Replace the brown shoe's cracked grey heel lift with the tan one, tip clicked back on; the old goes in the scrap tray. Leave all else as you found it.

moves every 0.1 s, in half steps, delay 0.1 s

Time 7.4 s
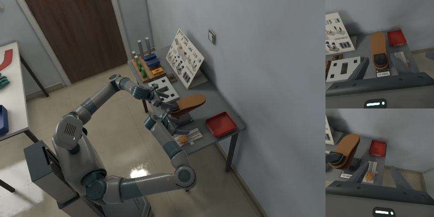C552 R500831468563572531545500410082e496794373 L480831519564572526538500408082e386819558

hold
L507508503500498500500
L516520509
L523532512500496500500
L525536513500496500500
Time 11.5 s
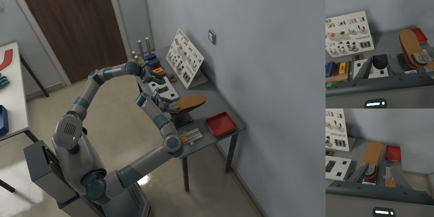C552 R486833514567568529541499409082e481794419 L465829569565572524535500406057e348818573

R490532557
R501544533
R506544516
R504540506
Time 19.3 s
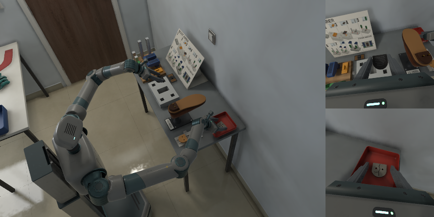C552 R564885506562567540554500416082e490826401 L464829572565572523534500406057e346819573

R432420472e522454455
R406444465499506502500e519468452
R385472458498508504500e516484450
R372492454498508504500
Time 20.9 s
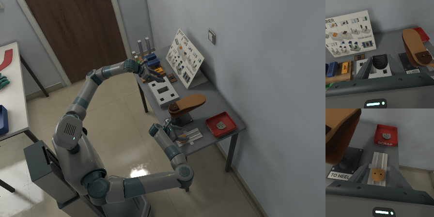C552 R497876483564571530542500409082e493826388 L464829572565572523534500406057e346819573

hold
hold
hold
hold
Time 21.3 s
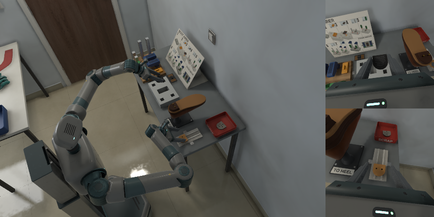C552 R494877482564571529541500409082e493827389 L464829572565572523534500406057e346819573

R504510500
R510522502500502500500
R515534505
R517538506e497514503
R516536503e496516500
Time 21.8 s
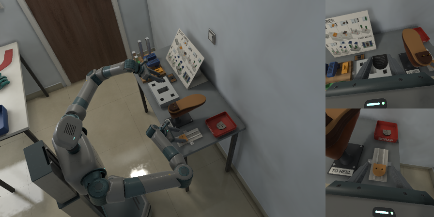C552 R495880483564572528541500409082e492829389 L464829572565572523534500406057e346819573

R513532501e496516498
R506528501e496516498
R504524500
R503516499
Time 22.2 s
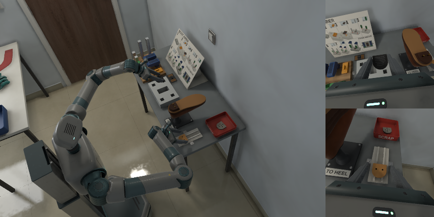C552 R497886483564572528540500409082e492831389 L464829572565572523534500406057e346818573

hold
hold
hold
hold
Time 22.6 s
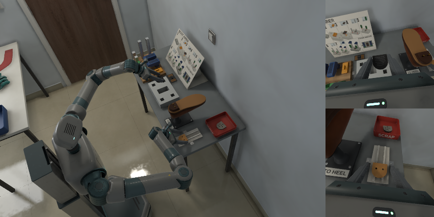C552 R498887483564572528541500409082e492832388 L464829572565572523534500406057e346818573

R499498497500500500460
R499498497500500500460
R499498497501500498460
R499498497501500498490
R499490497500500500490
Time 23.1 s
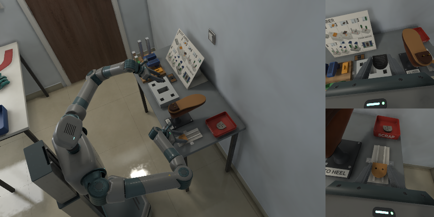C552 R498887483564571528541500409057e492832388 L464829572565572523534500406057e346818573

R499478497500500500490
R500462500
R501450498
R503432499
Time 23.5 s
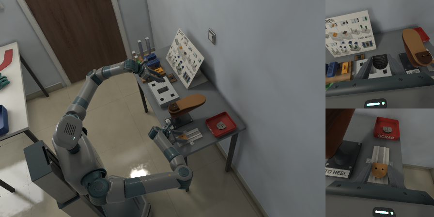C552 R498884483564571528541500409057e492829389 L464829572565572523534500406057e346818573

R503408499
R504384500e510428507
R505366502
R505356502
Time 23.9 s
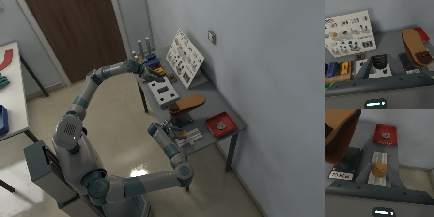C552 R498871484564571528541500409057e494820389 L464829572565572523534500406057e346819573

R505350502
R501350512
R497354527e491408535
R484372554e479390556
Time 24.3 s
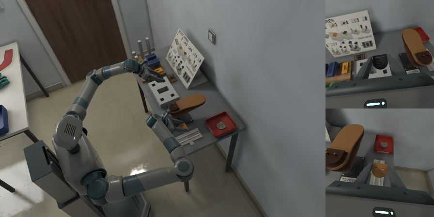C552 R499848485564571528541500409057e494807391 L464829572565572523534500406057e346819573

R471400584500500500500e467400584
R460434609e455426607
R454466624e448466621
R452488623e444488620
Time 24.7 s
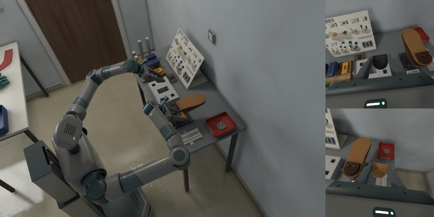C552 R495833498564572528540499408057e488793406 L463829572565572523534500406057e346819573

R455500616
R462506595
R469508574
R477514551
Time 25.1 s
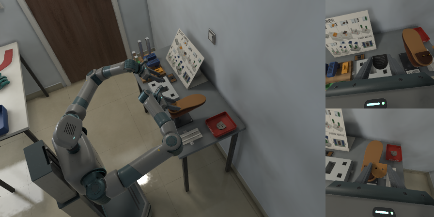C552 R489833516564572527540499408057e480793421 L464829572565572523534500406057e346818573

R485520533
R491526520
R494526508
R497522503
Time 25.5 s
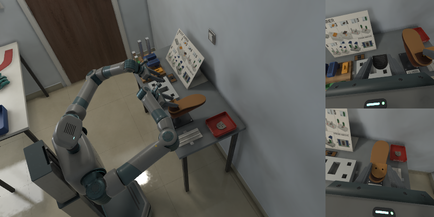C552 R486837521564571528540500408057e478795425 L464829572565572523534500406057e346818573

R498514499
hold
hold
hold
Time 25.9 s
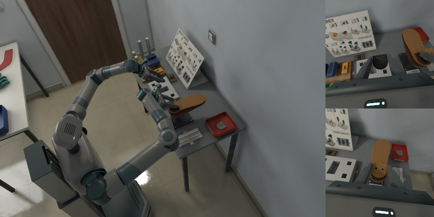C552 R486839522564571528540500409057e478797425 L464829572565572523534500406057e346818573

hold
hold
hold
R500498496
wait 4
R500500496
R500504496
R500506496
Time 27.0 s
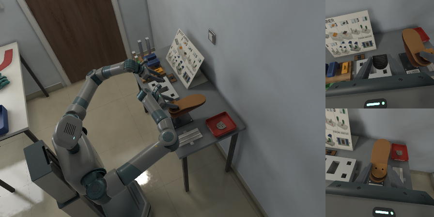C552 R486840522564571528540500409057e478797425 L463829572565572523534500406057e346818573

R499508497
R497510497
R497512497
R497514497
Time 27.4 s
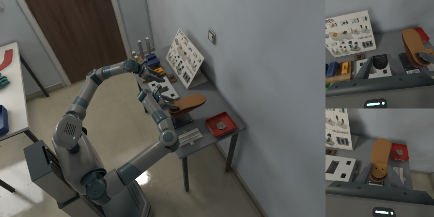C552 R486841522564571528541500409057e478798425 L463829572565572523534500406057e346818573

R499518497
R499520497
hold
hold
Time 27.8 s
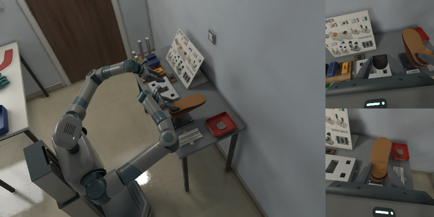C552 R486844522564571528541500409057e478799425 L464829572565572523534500406057e346818573

hold
hold
hold
R500498496502502501525
hold
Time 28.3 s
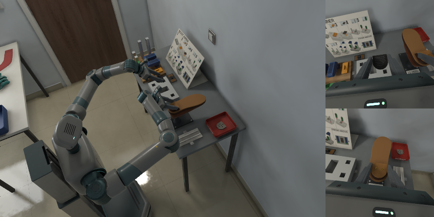C552 R486844522564571528541500409057e478799425 L464829572565572523534500406057e346818573

hold
R499498497500500500500
R497494497
R495480496
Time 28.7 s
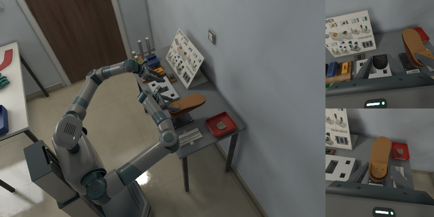C552 R486844522564571528540500408082e478799425 L464829572565572523534500406057e346818573

R494462495
R491446490
R494438480 L501498494
R501442459500498500500 L506498481
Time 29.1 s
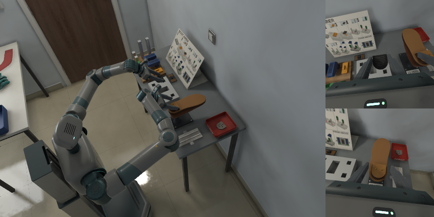C552 R485837521564571528540500408082e478796425 L464829572565572523534500406057e346818573

R512454433 L515500461500498500500
R527470400500496500500 L529500430
R538480377500496500500 L541502402500496500500
R543484359500494500500 L551502380502496501500
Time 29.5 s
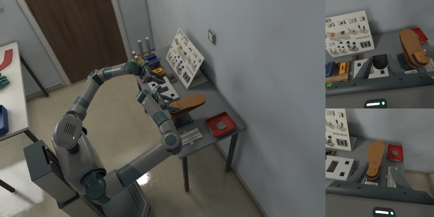C552 R488832509564571529542500409082e484793414 L467829564565572524535499406057e352819572

R545486351499494502500 L556504370502494501500
R545488351499494502500e551500352 L558504364500494500500
R543488355e543500350 L557506361
R539488368498496499500e533502362 L555504367500496500500
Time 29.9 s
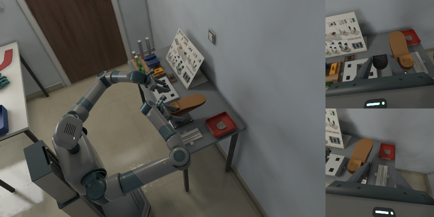C552 R496830487562571532545500411082e493793391 L476830544564573526538500407057e369820567

R532490383498496499500e522500376 L550504378500496500500
R525494410e515502404 L543504399501496498500
R518496436e509506430 L534508419500496500500
R508496462e505504460 L523512443
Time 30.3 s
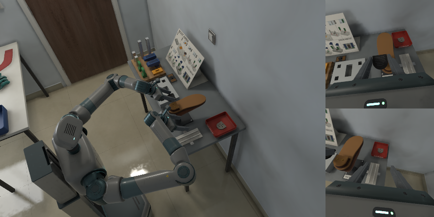C552 R500829471562571533547500412082e496793374 L484831527563572527540500408057e384820559

R504496482499500502500 L515518461
R500498491 L509524475
L505530485
L500530489
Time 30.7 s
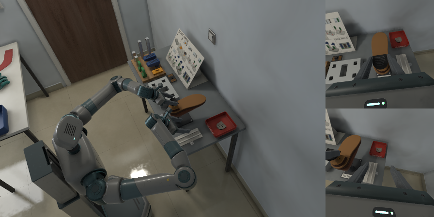C552 R501829469561572533547500412082e496793372 L486835522563573528540500409057e388821557

L499528493
L499520497
hold
L498504499
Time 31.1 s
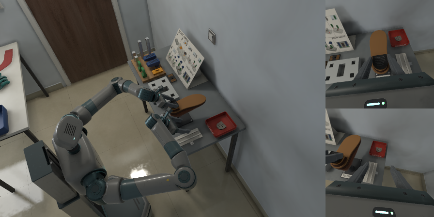C552 R501829468561572532547500412082e496793371 L486839522563573528540500408057e388824556

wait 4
R497498501 L497498501
hold
hold
R497498501
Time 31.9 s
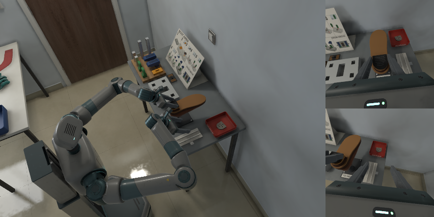C552 R501829469561572532547500412082e496793372 L486839522563573528540500408057e388824557

hold
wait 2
L496500498501500498500
L496502498
L496506500
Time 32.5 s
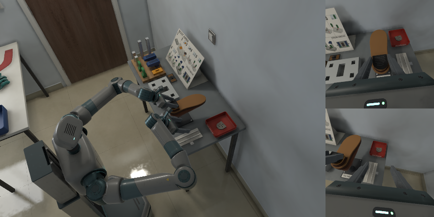C552 R501829469561572532547500412082e496793372 L486839522563572528540500408057e387824557

L497508501
L498508499
L498510499
L498512499
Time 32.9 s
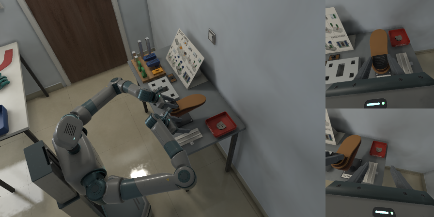C552 R501829469561572532547500412082e496793372 L486841522563572528540500408057e387826557

L498514499
L498520499
L498526499
L498532499
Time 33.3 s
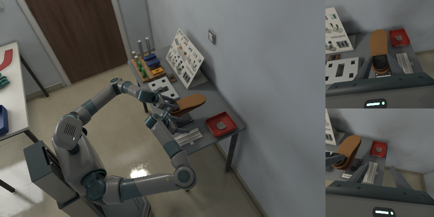C552 R501828469561572533547500412082e496793372 L486841522564571528540500408057e386826557

L498536499
hold
hold
L498536499
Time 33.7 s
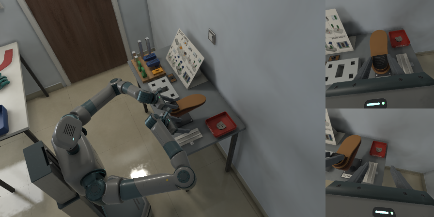C552 R501828469561572533547500412082e496793372 L486841522566569529540500409057e386827557

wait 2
L498528499
L498522499
L498516499
L498508499
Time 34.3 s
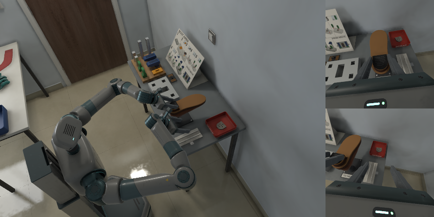C552 R501829469561572532547500412082e496793372 L486841522565570529540500409057e386827557

L498502499
L498496499
L498494499
hold
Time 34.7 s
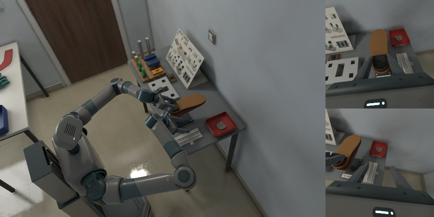C552 R501829469561572532547500412082e496793372 L486841522564572528540500409057e387826557

hold
hold
L498494499500500500525
hold
L496496498
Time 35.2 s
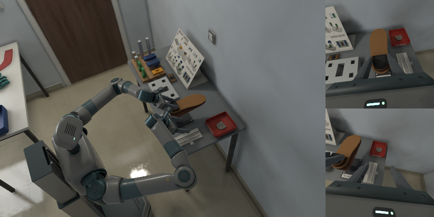C552 R501829469561572532547500412082e496793372 L486841522564572528540500409080e387826557

hold
L495492498e499494502
L491478496e501482503
L485460493
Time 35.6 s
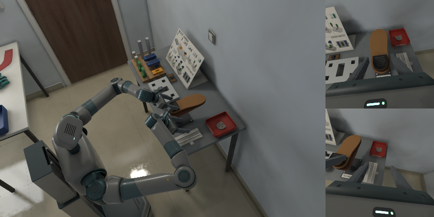C552 R501829469561572532547500412082e496793372 L486840522563572528540500409082e387825557

L479446493
L472436494
L463424494
L456418496e483428519
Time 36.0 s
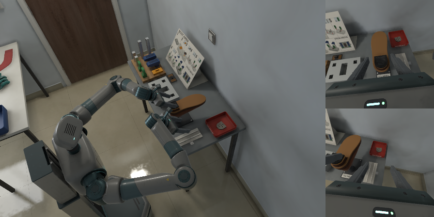C552 R501829469561572532547500412082e496793372 L482831521563572528540500409082e387819558

L453416497e478420521
L457426498e479428517
L464442497e482444512
L477462498e488464508
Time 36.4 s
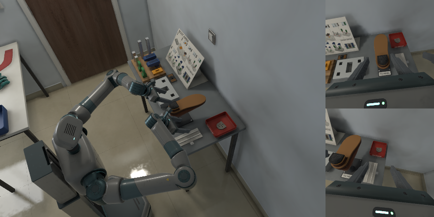C552 R501829469561572532547500412082e496793372 L476819521564572528540500408082e384808560

Le491476505
hold
L496496498
hold
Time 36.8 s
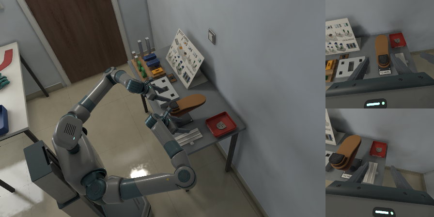C552 R501829469561572532547500412082e496793372 L474817521563572528540500409082e383804561

hold
hold
hold
hold
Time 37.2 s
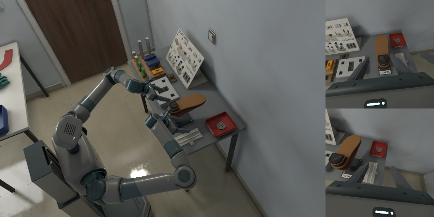C552 R501829469561572532547500412082e496793372 L474817521563572528540500409082e383804561

hold
hold
hold
hold
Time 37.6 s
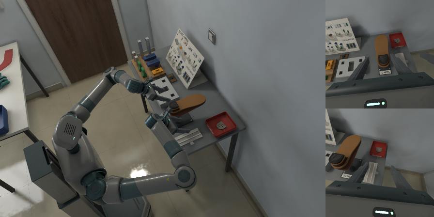C552 R501829469561572532547500412082e496793372 L474817521563572528540500409082e383804561

done
